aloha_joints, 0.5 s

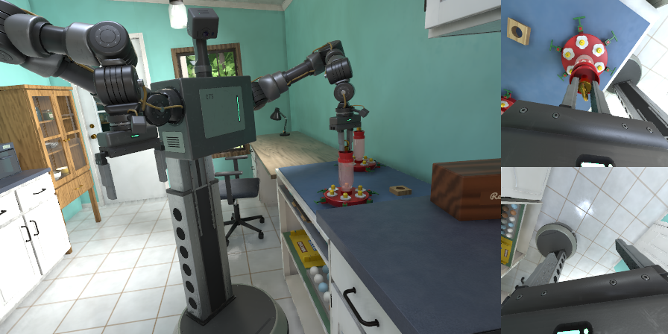R joints -3 120 8 135 -71 24 142, 315 -471 309, 0 0 -100, 0 -100 0, 110. L joints 121 42 -124 119 -68 14 -48, 464 304 237, 1 0 -100, -52 -85 0, 23. Torso joints 771. Base. Camera 893 -768 481, -63 73 -25, 77 63 -10
[2.110, 0.728, -2.163, 2.084, -1.189, 0.236, -0.835, 0.21, -0.045, 2.088, 0.134, 2.353, -1.239, 0.413, 2.471, 1.00, 0.771, 0.000, 0.000, 0.000]

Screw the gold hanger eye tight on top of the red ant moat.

[2.113, 0.730, -2.161, 2.087, -1.192, 0.246, -0.860, 0.34, -0.041, 2.089, 0.133, 2.354, -1.241, 0.415, 2.470, 1.00, 0.771, 0.000, 0.000, 0.000]
